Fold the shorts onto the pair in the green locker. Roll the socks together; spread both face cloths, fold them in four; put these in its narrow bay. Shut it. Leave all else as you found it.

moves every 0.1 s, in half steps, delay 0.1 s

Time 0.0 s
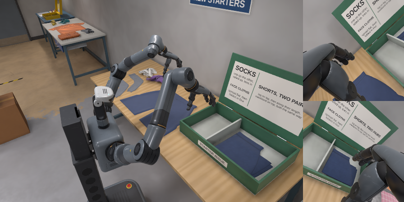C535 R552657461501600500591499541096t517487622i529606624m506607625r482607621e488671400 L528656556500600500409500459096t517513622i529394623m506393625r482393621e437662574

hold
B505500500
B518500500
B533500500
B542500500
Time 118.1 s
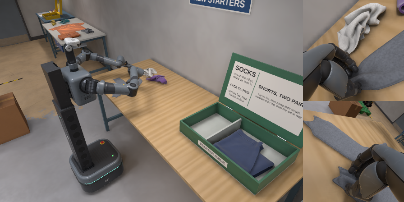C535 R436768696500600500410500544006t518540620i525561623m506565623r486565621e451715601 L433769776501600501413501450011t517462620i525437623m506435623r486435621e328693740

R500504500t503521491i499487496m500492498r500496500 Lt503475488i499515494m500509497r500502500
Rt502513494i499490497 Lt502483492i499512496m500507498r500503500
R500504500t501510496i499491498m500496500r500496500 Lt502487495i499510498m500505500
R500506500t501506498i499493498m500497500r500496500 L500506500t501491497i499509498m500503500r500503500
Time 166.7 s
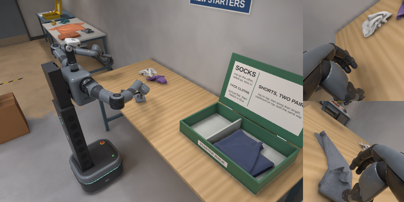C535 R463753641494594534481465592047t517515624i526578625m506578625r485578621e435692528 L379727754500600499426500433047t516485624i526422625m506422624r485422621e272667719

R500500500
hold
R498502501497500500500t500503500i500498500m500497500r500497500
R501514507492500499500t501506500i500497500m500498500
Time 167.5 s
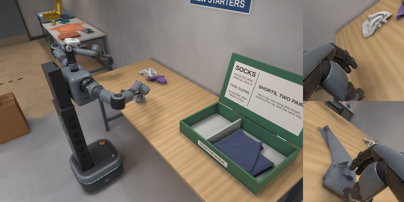C535 R464760643494597524480475595038t517520624i526575625m506575625r485575621e438696532 L379727754500600500426500433047t516485624i526422625m506422624r485422621e272667719

R498536504486500496500t500497500
R498522501
R500508500
hold
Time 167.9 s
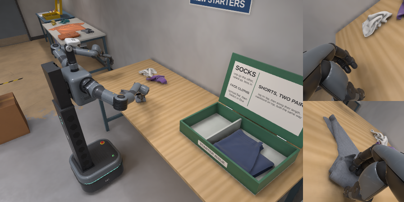C535 R463766644496599517480483596036t517520623i526573625m506573625r485574621e440699534 L379727754500600500426500433047t516485624i526422625m506422624r485422621e272667719

hold
hold
R500502500
R500504500
R500506500
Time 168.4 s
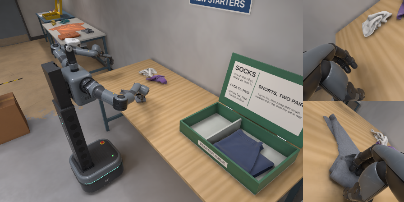C535 R463766644496599517480483596037t517520623i526573625m506573625r485574621e440699534 L379727754500600500426500433047t516485624i526422625m506422624r485422621e272667719

R498506501
R498506501
Rm500501500
R500506500
Rt500503500i500497500m500498500r500497500
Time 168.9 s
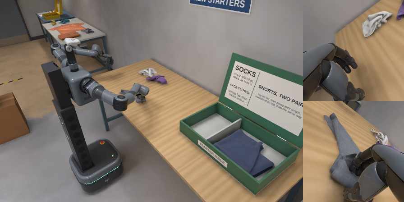C535 R463767644497599517480483596037t517520623i526573625m506573625r485574621e440700534 L379727754500600500426500433047t516485624i526422625m506422624r485422621e272667719

Rt500504500i500498500m500499500r501494500
R498504501t501513498i499493499m500496499r501494500
Rt502522495i499489497m500493498r500495500
Rt502527492i499484496m500491498r500497500
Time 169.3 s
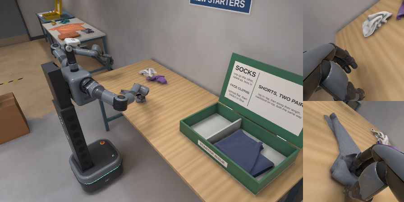C535 R463767644497599517480483596020t518532622i525566624m506570623r486568621e440700534 L379727754500600499426500433047t516485624i526422625m506422624r485422621e272667719

R500504500t503528488i499482494m500489497r500496500
Rt502515494i499488497m500492499r500496500
Rt501508497i499491498m500495499r500495500
R502504499t500502500i500494499m500497500r500496500
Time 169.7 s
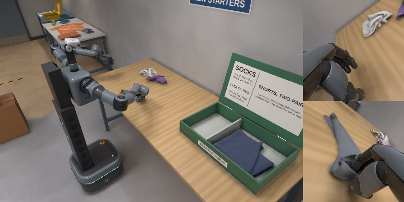C535 R463767644496598517480482596004t518541620i525561623m506563623r486563621e440700534 L379727754500600500426500433047t516485624i526422625m506422624r485422621e272667719

Rt500500501i500496500r500496500
R500506500t500497502i500498500m500498501
Rt500497501r500498500
Rt500497501i500499500r500498500
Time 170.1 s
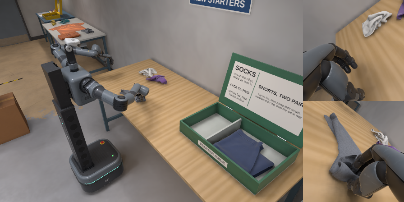C535 R463767645497598517480482596008t517537622i525560624m506562624r486559621e440700534 L379727754500600500426500433047t516485624i526422625m506422624r485422621e272667719

Rt500497501i500501501m500500501r500501500
R500506497t499496502m500499501r500503500
Rt500502500i500499500r500499500
Rt501510497i500496498m500497499
R500506497t501512496i500494498m500496499r500497500
Rt501510497
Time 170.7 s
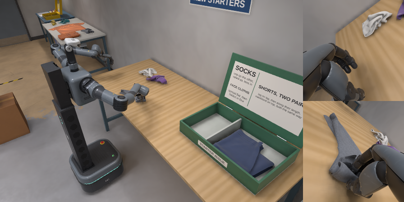C535 R463767645497598517480482596005t517539622i525559624m506562624r487557621e440700534 L379727754500600499426500433047t516485624i526422625m506422624r485422621e272667719

Rt502518493i499489496m500494498r500499500
Rt504528486i499483493m500490496
Rt505532482i498480491m500489495
R502504499t505532482i498479491m500489496r500499500
Rt505532482
R502506499i498478491m500489496r500498500
Rt506533481
Rt506534481i498478490m500488496
Ri498478490r500498499
Rm500488495
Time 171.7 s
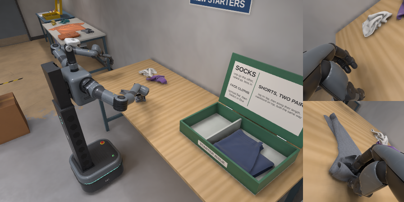C535 R463767644497598517480482596002t517540622i525559624m506559624r487555621e440700534 L379727754500600500426500433047t516485624i526422625m506422624r485422621e272667719

Ri498477490
Rt506535480
R502504499497500500500m500488495
R500498500487500498500r500498500
R500492503476500497500m500487495
R498486504472500495500i498476489
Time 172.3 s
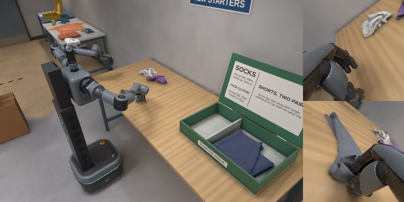C535 R463766644498600509480491597002t517540622i525558624m506559624r487554621e441700536 L379727754500600500426500433047t516485624i526422625m506422624r485422621e272667719

R500482506474498494500
R498480507475498495500t506536480
R498480507475498495500t506537479r500499500
R498478510474498494500
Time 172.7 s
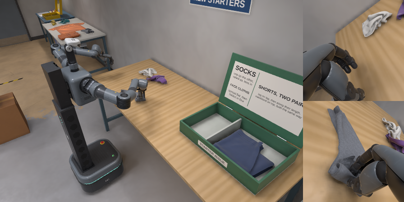C535 R463763645502599490479510597002t517540622i524558624m506558624r487553621e445700542 L379727754500600500426500433047t516485624i526422625m506422624r485422621e272667719

R496476511474496494500i498476489m500488495
R494474515474494494500
R494474518474494494500r500499500
R493480519475494495500r500498500
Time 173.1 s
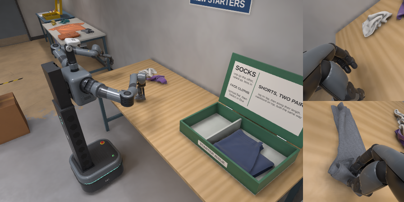C535 R462757647507595471477530593002t517539623i524557625m506558624r487553621e451702552 L379727754500600500426500433047t516485624i526422625m506422624r485422621e272667719

R493486519476494494500m500487494
R493492519475494492500
R491496518475492492500
R491498521475490492500
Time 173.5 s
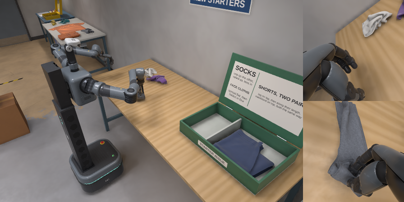C535 R461755650513588455475547584001t517539623i524557625m506557624r487552622e455703564 L379727754500600500426500433047t516485624i526422625m506422624r485422621e272667719

R490500522475490492500
R491500523477492491500
R491500523477492491500
R489502525478490492500
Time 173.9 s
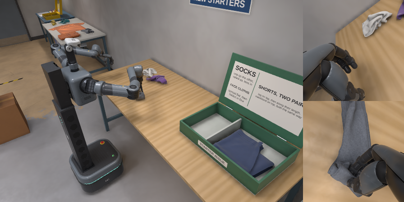C535 R460755655522578441473563573001t517539623i524557625m506557624r487552622e457704578 L379727754500600500426500433047t516485624i526422625m506422624r485422621e272667719

R488506526478490492500
R486512527479488491500
R486518527482488491500
R489520525484490493500
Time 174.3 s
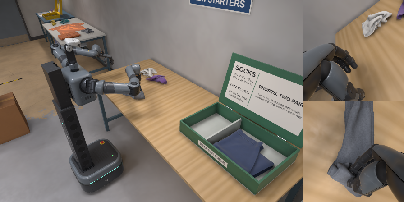C535 R458757660531566432472575560001t516539623i524557624m506557624r487552621e456705591 L379727755500600500426500433047t516485624i526422625m506422624r485422621e272667719

R489522525485490492500e493490550
R490526522486492493500e493482548
R491524518490496495500e493490538
R495516510495498497500
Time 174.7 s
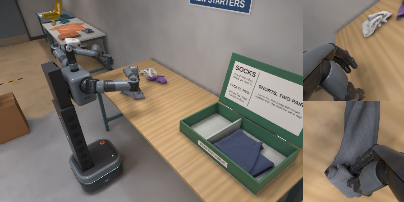C535 R456761665538557427473582551001t516539623i524557624m506557624r487552621e454703601 L379727755500600500426500433047t516485624i526422625m506422624r485422621e272667719

R500506503499500498500
hold
hold
hold
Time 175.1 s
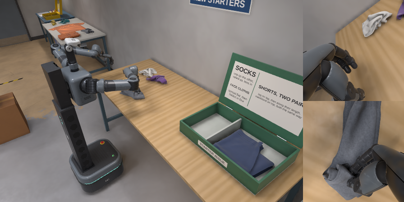C535 R456762665538557427473582550001t516539623i524557624m506557624r487552621e454704602 L379727754500600500426500433047t516485624i526422625m506422624r485422621e272667719

hold
hold
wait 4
R498500501508500504500t506535481i498479490m500489495r500500499
R498500504515500508500t503520491i499488495m500494497r500503500
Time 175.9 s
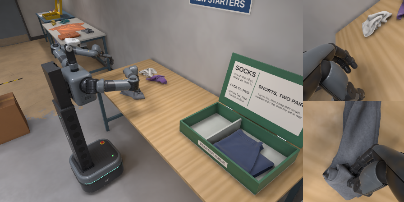C535 R456762665537559428473581552001t516539623i524557624m506557624r487552621e454704601 L379727755500600499426500433047t516485624i526422625m506422624r485422621e272667719

R498500504519500510500t501502499i500499499m500501500r499507500
R498500504519500510500t500495501i500502500m500502500r499507500
R498502504519500510500t500492501i501506500m500505500r499508500
R498502504519500510500i500504500m500503500r500504500
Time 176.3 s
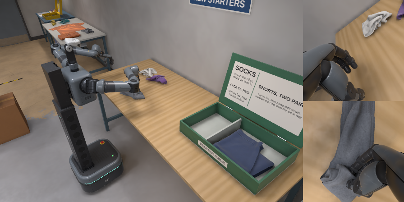C535 R455763667533571437467571562009t516534623i525560624m506560624r486560621e456705595 L379727754500600499426500433047t516485624i526422625m506422624r485422621e272667719

R498502504522500510500t501492500i501506500m500505500r500505500
R498498504523500512500t500497500i500502500m500502500
R498498501524500513500t500497500i500503500m500504500r500504500
R498500501524500513500t500498500i500503500r500503500
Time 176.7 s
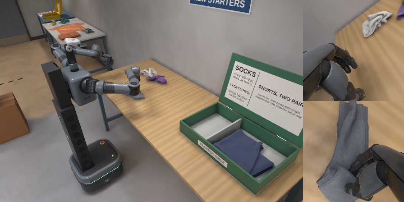C535 R454763668526583450461556573020t517528624i525564624m506564624r486565621e456706587 L379727754500600499426500433047t516485624i526422625m506422624r485422621e272667719

R500500503524500513500t500497500i500504500m500504500r500504500
R501500502524500513500
R500500500526500512500t500497500i500503500m500503500r500503500
R498500501526502512500t500497500m500503500r500503500
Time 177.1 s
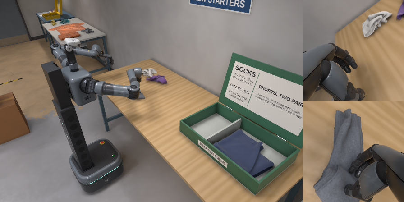C535 R454764669518593467456538582027t517525624i525569624m506568624r485569621e456708578 L379727755500600499426500433047t516485624i526422625m506422624r485422621e272667719

R498498501524502513500i500502500
R500500500524500513500t500498500i500502500m500502500r500502500
R500500500524500513500t500498500
R502502499524500513500t500498500i500502500m500502500r500502500
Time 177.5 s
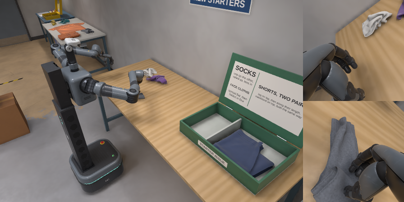C535 R453764670509598484454518587032t517523623i526571625m506571624r485571621e454711569 L379727754500600499426500433047t516485624i526422625m506422624r485422621e272667719

R500500500524500513500e492506465
R500500500524500513500
R500502503524500513500
R500502503524500513500
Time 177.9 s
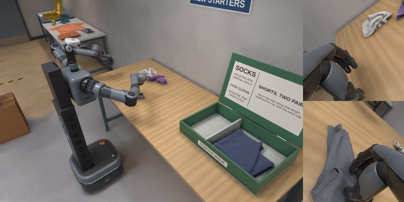C535 R453764671499600502453497588035t516521624i526572625m506573624r485573621e452713562 L379727754500600499426500433047t516485624i526422625m506422624r485422621e272667719

R501502502515502508500
R500498500505502503500t501498500i500501500m500501500r500501500
R500482500504500502500
R500464497508498504500t501497500i500503500m500503500r500503500
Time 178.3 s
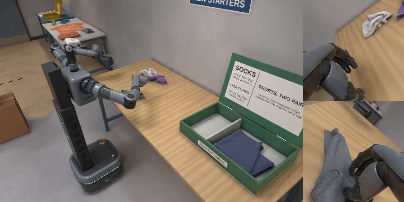C535 R453762671495599510454488588037t517520624i526573625m506573624r485573621e451713559 L379727754500600500426500433047t516485624i526422625m506422624r485422621e272667719

R504456492510500505500t500497500
R508458485511500507500i500503500m500503500r500503500
R515468474508500506500
R520478465507500505500t500499500i500502500m500502500r500502500
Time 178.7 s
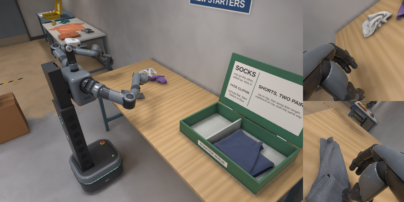C535 R454754668491598517454480587043t517517624i526576625m506577624r485577621e450711555 L379727754500600499426500433047t516485624i526422625m506422624r485422621e272667719

R520488459505500503500e489482465
R522492458504500502500t500498500i500502500m500501500r500502500e490480469
R524494457503500503500i500501500m500501500r500501500
R520498459503500503500
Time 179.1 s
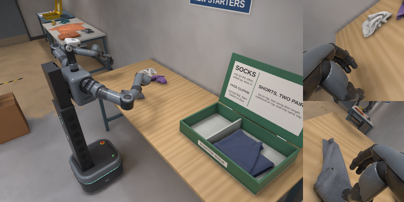C535 R459752660489597521454476586046t517516624i526578625m506578624r485578621e447707547 L379727754500600499426500433047t516485624i526422625m506422624r485422621e272667719

R513500476
hold
hold
hold
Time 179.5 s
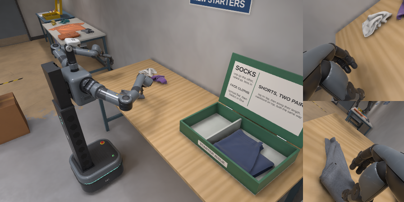C535 R461752656488597522454476586047t517515624i526578625m506578624r485578621e446707545 L379727754500600499426500433047t516485624i526422625m506422624r485422621e272667719

hold
R497508500500512500500
R494518500499526498500
R492524499499530498500
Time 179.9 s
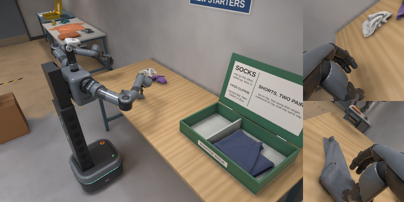C535 R460753657491597522462476590047t517515624i526578625m506579624r485578621e445706543 L379727754500600499426500433047t516485624i526422625m506422624r485422621e272667719

R493528501500530500500
R494530502499522498500
R495536504495514497500
R498538504492506496500
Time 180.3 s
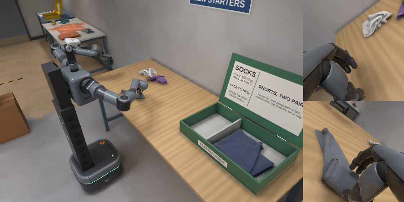C535 R459760657495598521478478595047t517515624i526578625m506579624r485578621e444704540 L379727754500600500426500433047t516485624i526422625m506422624r485422621e272667719

R498538504490502498500
R500524503
hold
hold
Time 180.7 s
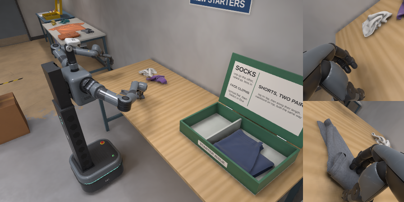C535 R459765658496598517478482596047t517515624i526578625m506579624r485578621e445707542 L379727754500600500426500433047t516485624i526422625m506422624r485422621e272667719

hold
hold
R500504500
R498506501
R498506501
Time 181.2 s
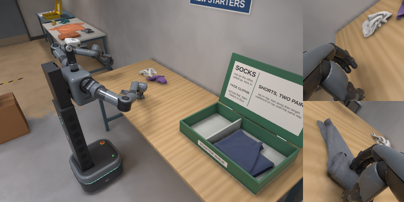C535 R459766658496598517478482596047t517515624i526578625m506578624r485578621e445707542 L379727754500600500426500433047t516485624i526422625m506422624r485422621e272667719

R500506500
R500506500
hold
R500504500
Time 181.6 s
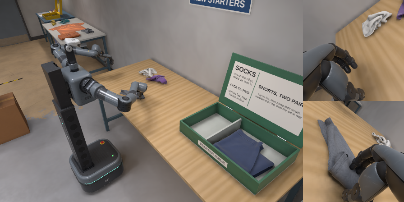C535 R459766658496598517478482596047t517515624i526578625m506578624r485578621e445708542 L379727754500600500426500433047t516485624i526422625m506422624r485422621e272667719

Rt500501500r500496500
Rt500508499i500496500m500498500r501494500
Rt501518497i499491499m500495499
Rt502527493i499485497m500492498
R500504500t501520495i499487498m500493499r500497500
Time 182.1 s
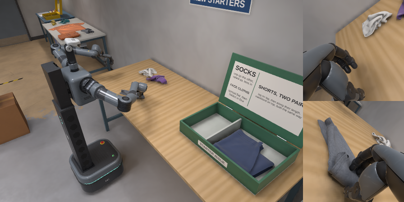C535 R459766658496598518478482596024t518532621i526571624m506574623r485573621e445708542 L379727754500600499426500433047t516485624i526422625m506422624r485422621e272667719

R500506500t500505499i499493499r500495500
Rt499492504i500499501m500499502r501494500
Rt499489504i500501501r500495500
Rr500496500
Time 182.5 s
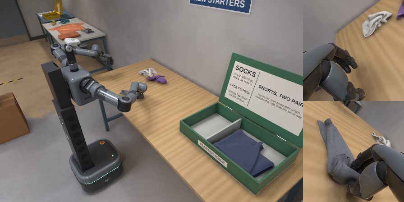C535 R459767658496598518478482596021t517532622i525568624m506570624r486567621e445708543 L379727754500600500426500433047t516485624i526422625m506422624r485422621e272667719

Ri500499500m500499500r500497500
Ri500499500r500499500
Rt500497500i500501500m500500501r500503500
Rt500495501i500503501m500502501r499507500
Rt500494501i500504501m500502500r499507500
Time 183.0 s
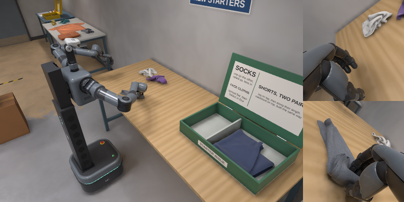C535 R459766658496598518478482596026t517527623i525568624m506570625r486566621e445708543 L379727754500600500426500433047t516485624i526422625m506422624r485422621e272667719

hold
R500508500t500498500i500504500
R500506500m500501500
hold
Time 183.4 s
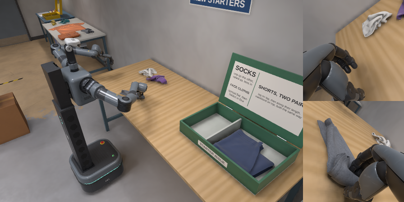C535 R459767658496598518478482596033t517522624i526571624m506572624r485572621e445708542 L379727754500600500426500433047t516485624i526422625m506422624r485422621e272667719

R500506500t500502500i500502501r500496500
Rt501512498i500496500m500498500r500495500
R500506500t502523494i499489498m500494499
Rt503530490i499485496m500491498r500497500
Rt504530486i498480494m500489497r500497500
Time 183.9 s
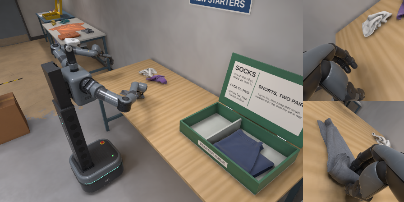C535 R459767658496598518478482596014t518537620i525567624m506568623r486567621e445708543 L379727754500600500426500433047t516485624i526422625m506422624r485422621e272667719

Rt503521490m500491497r500496500
Rt504523488i498480493m500489497r500496500
Rt504524488i498479493m500489497
Rt504525487m500488497r500497500
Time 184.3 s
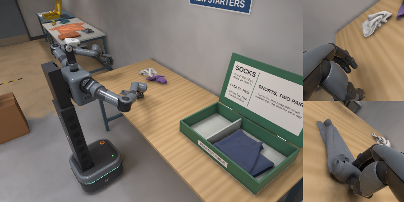C535 R459767658496598518478482596006t518543619i525565624m506566624r486563621e445708543 L379727754500600500426500433047t516485624i526422625m506422624r485422621e272667719

Rt504526486i498478492m500488496r500497500
Rt504527485i498477491m500487495
Rr500498500
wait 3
Ri498476491
Rm500487495r500499499
hold
Rr500499500
Rm500486495r500499500
hold
Rt505528484
R500504497492500499500
